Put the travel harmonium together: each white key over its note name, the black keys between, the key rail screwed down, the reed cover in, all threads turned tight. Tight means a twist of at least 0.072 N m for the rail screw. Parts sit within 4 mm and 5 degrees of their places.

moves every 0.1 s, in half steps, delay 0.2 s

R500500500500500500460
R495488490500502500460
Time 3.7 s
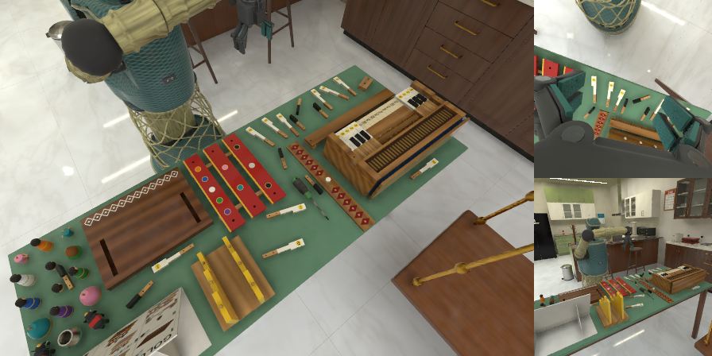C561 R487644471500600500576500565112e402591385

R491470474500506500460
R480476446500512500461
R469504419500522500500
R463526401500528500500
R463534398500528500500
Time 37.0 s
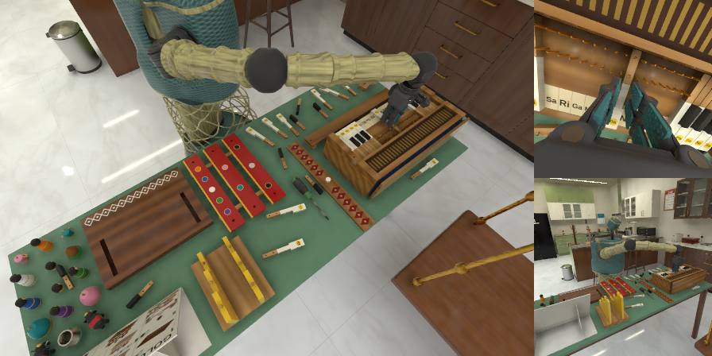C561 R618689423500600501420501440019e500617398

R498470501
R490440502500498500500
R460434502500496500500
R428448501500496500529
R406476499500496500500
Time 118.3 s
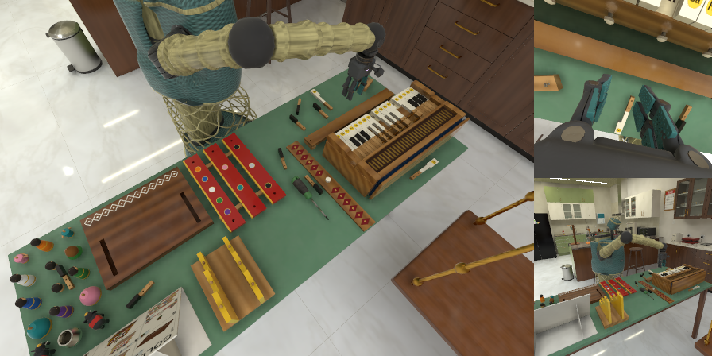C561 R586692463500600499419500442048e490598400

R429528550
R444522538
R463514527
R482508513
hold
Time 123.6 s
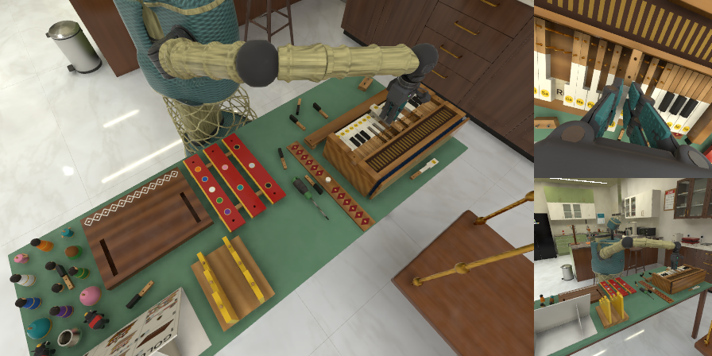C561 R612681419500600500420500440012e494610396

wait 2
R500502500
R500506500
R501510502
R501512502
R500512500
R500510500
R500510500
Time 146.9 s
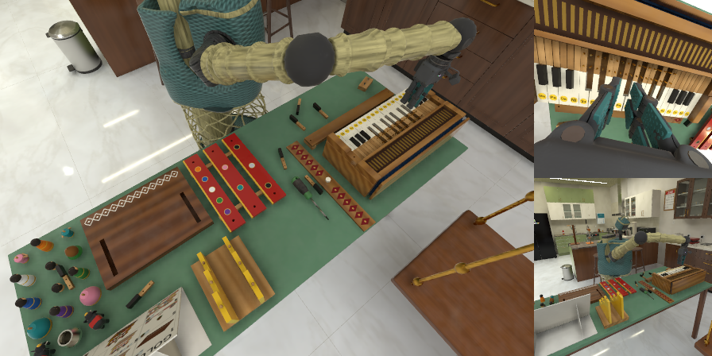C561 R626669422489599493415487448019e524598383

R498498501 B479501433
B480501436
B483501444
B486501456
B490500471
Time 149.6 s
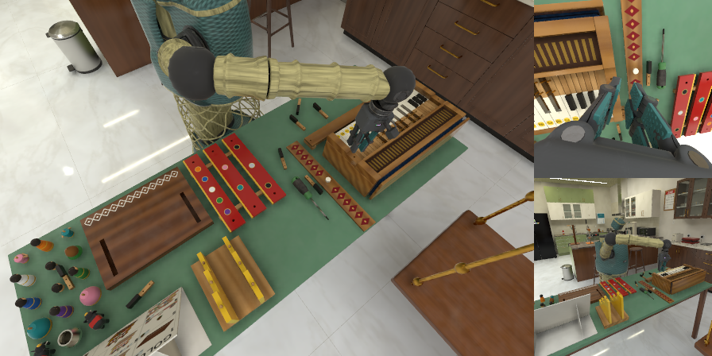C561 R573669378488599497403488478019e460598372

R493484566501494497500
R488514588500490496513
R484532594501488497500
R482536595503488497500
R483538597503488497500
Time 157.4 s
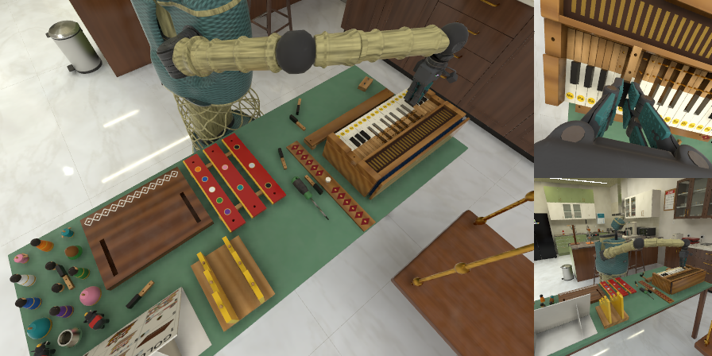C561 R639678439500600500419500442011e521616417

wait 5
R499500503
hold
R501498502
hold
hold
hold
hold
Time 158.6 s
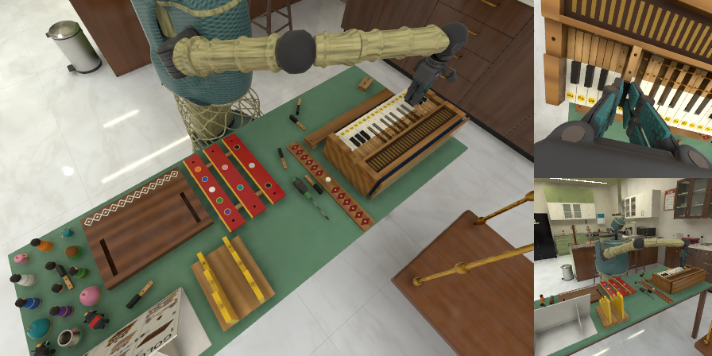C561 R639678440500600500419500442011e521616417

hold
R500502500
R501506502500498500500
R499510503
R499512503
R501510502
R500510500
R500512500
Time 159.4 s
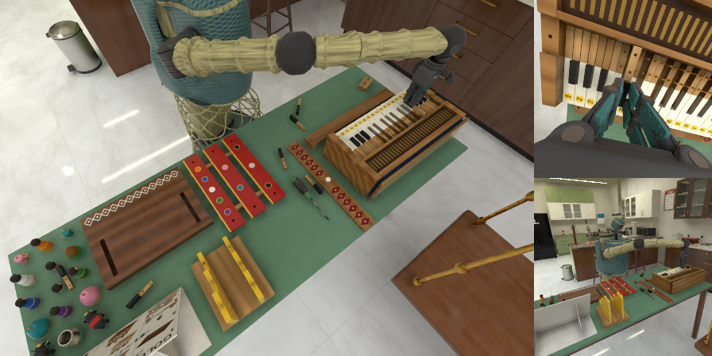C561 R639680440500600500419500441011e521617417

R500510500
R500510500
R500510500
R500510500
R500510500
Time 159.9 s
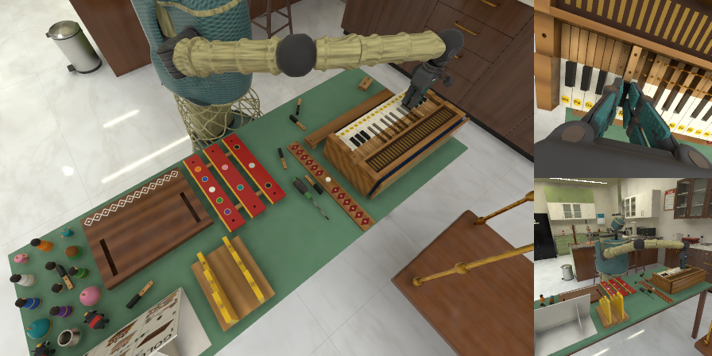C561 R639684440500600500419500441011e521619416

R498510501
R498510501
R500510500
R500508500
R500506500
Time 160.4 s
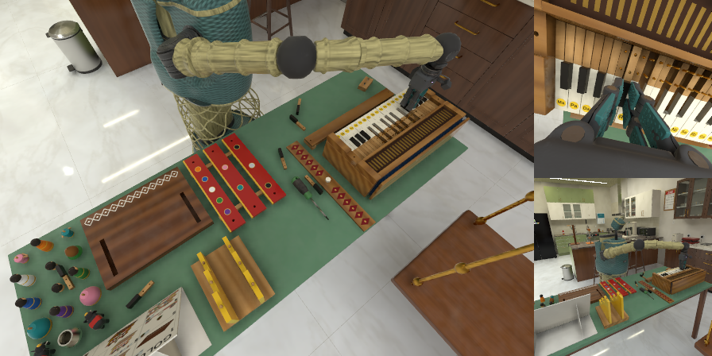C561 R639686440500600500419500441011e521620416

hold
hold
hold
R500500500500500500510
R500500500500500500507
hold
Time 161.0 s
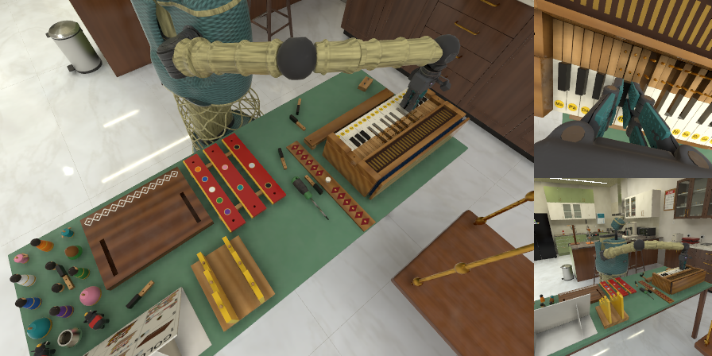C561 R639688440500600500419500441011e521620415

hold
hold
hold
R498468501500494500500
R490440502500484500500
R456438510500464500500
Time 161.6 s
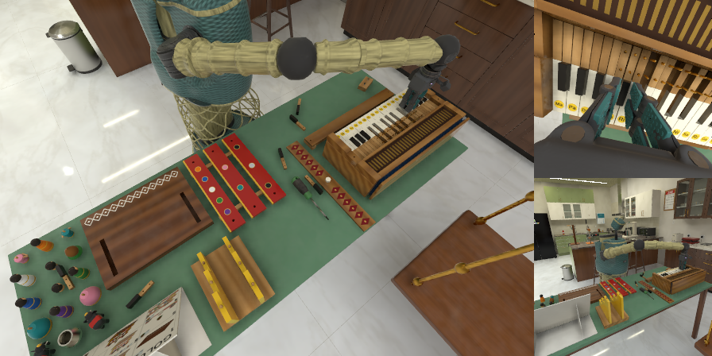C561 R639688440500600500419500441019e521621415

R423458518500444500513
R404486519500436500500
R397510524501434502500
R396524527501434502500
R395526523501434502500
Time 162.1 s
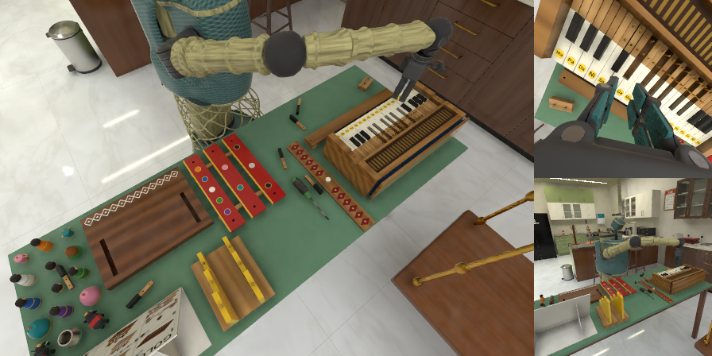C561 R625676443501600500447500415032e510610405

R392526522502434504500
R393526524502434504500
R395528523501434502500
R393528524501434502500e449520446
R393526524502434504500
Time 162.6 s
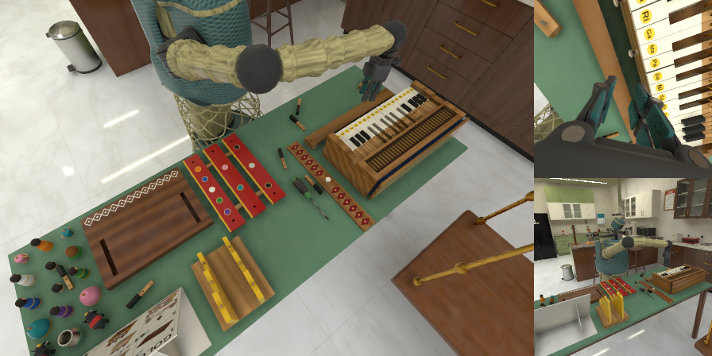C561 R596683449501600499508499400032e494609387

R395528523502434504500
R395526525502436504500
R394526526501436502500
R393526524501434502500
R395526523502434504500e461528465
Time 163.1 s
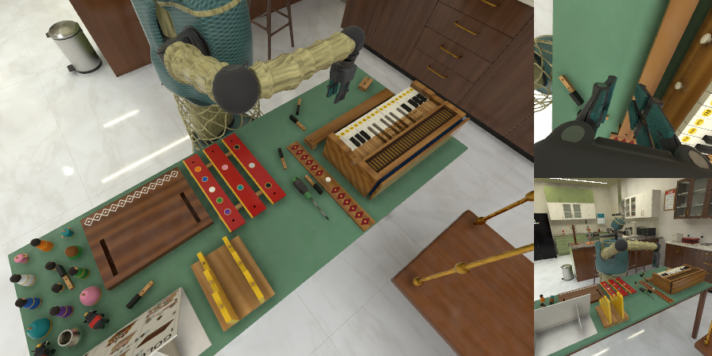C561 R567690456501600499564499423032e480613375

R401524523502438504500e467530468
R413524520501446502500
R433518516501464502500
R454512513502482504500
R477506508
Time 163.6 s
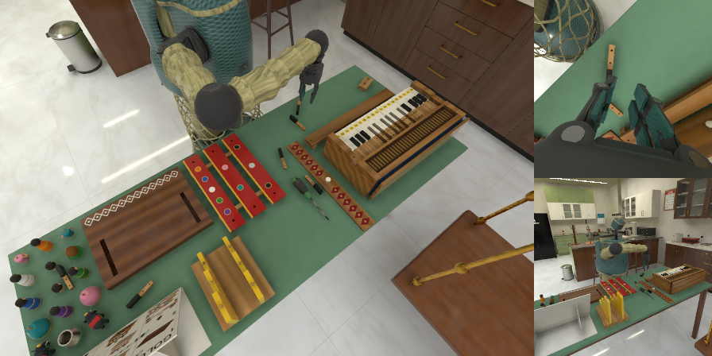C561 R540697461501600499596499472032e469619366

R493502503501498502500
hold
R500500500
hold
hold
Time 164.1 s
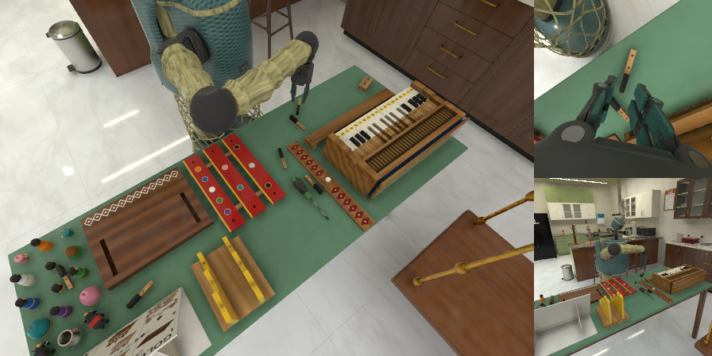C561 R534698463500600500598500480032e467619364

hold
hold
R500522500
R502546499500498500500
R502556499
R502554499e514532496
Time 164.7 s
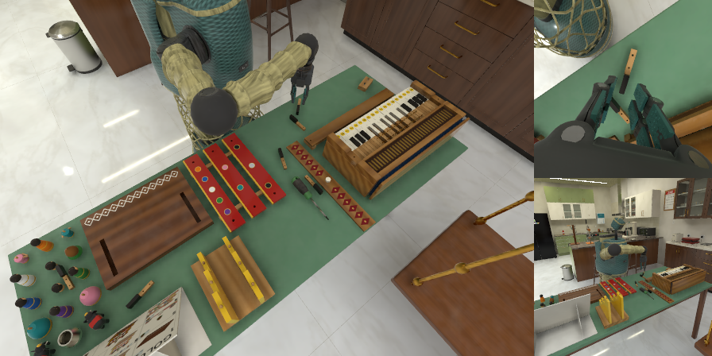C561 R534702463500600500598500480032e467620364

R500542500e511530495
R500530500
R500514500
hold
hold
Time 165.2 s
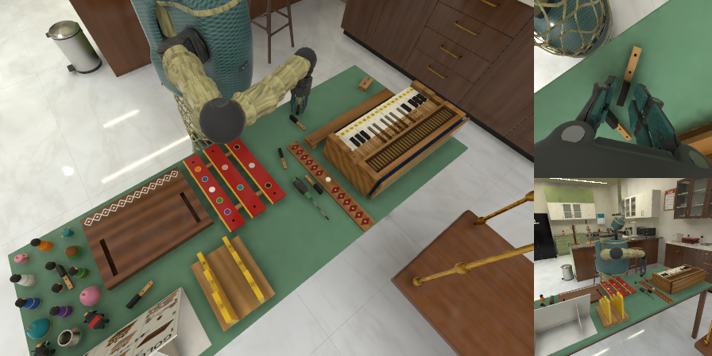C561 R534713463500600500598500481032e471628364

R500500500500500500475
hold
hold
hold
hold
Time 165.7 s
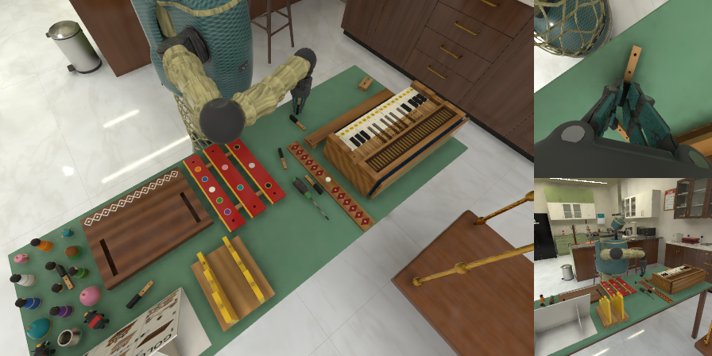C561 R534713462500600500598500481012e471628363

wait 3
R503472501500504500500
R506442499500514500500
R527424493500532500500
R551426487500550500500
R575440481498558501500e513464520
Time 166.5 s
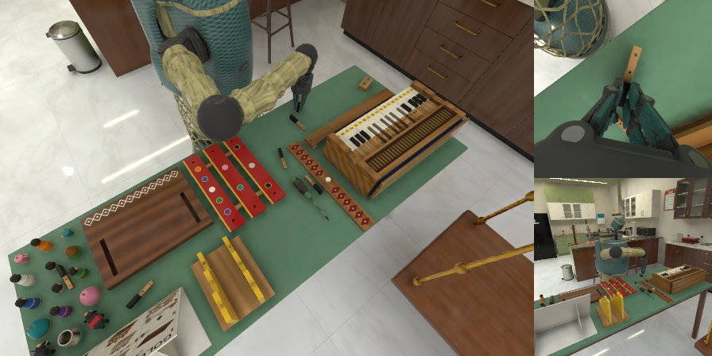C561 R535707462500600500597500476011e470624364

R590456477498560501500e528478525
R596466474500560500500
R595470473499560498500
R596472474497560499500
R598472475497560499500
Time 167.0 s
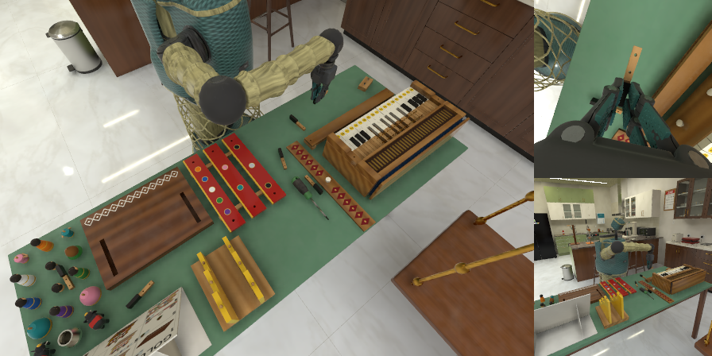C561 R555692457499600501572501430012e474615370

R599472473499558498500
R597472474499558498500
R596472474499560498500
R597472474497560497500e547490543
R597472474497560497500
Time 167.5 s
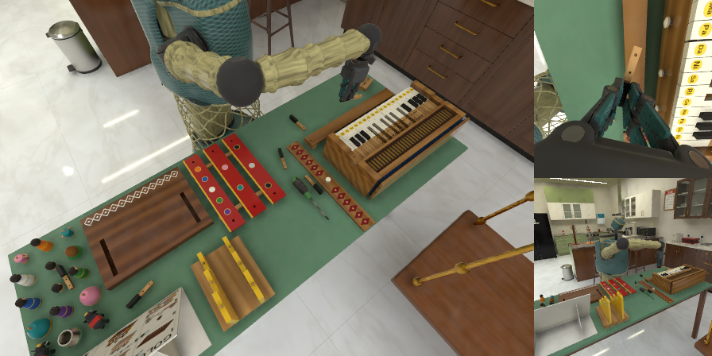C561 R582684450498600501523501403011e485609380

R597472474499560498500
R597472474499560498500
R597474474497560499500
R597474474497558499500
R596480474497558497500
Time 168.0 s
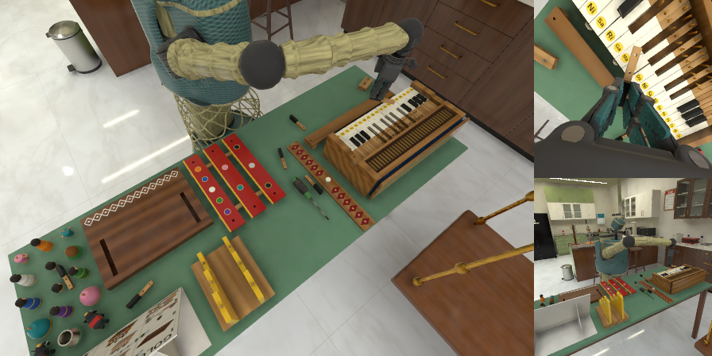C561 R608676443499600501466501406011e499608393

R584502477497554497500
R566524482497546499500
R539538490499532498500
R514536496498516496500
R499524498
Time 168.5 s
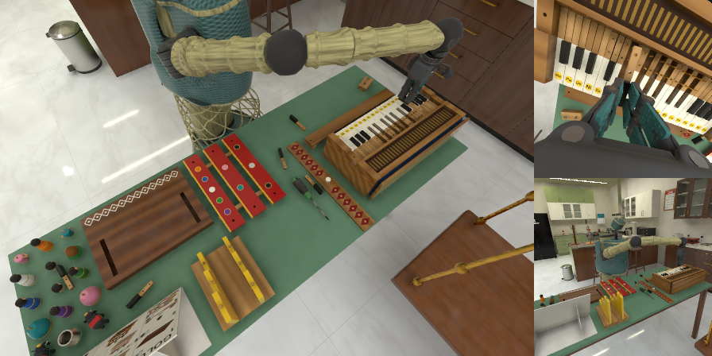C561 R632674436499600501424500436012e514612410

R499508503
hold
hold
R497500499
hold
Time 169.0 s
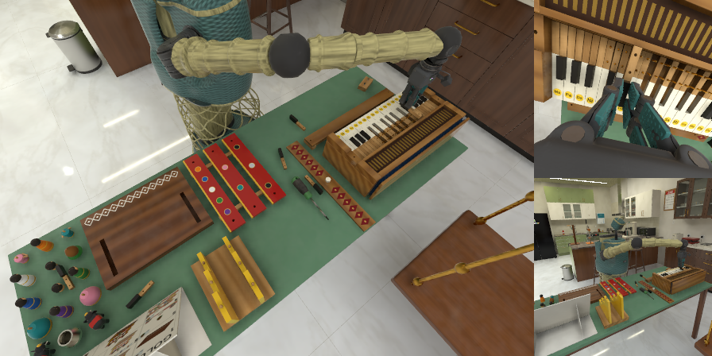C561 R634679436500600500419501441012e516614410

hold
hold
R500502500
R500506500
R500510500
R500510500
